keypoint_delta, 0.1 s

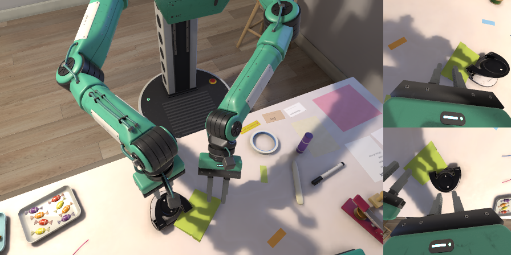R -69 686 291, 0 100 1, -82 1 -57, 25. L 73 745 295, -6 79 -61, -99 1 10, 28. Camera 808, 1 81 58, 100 -1 0

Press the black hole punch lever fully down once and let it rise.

R489477498532501524466501478 L511468501461501504541501496
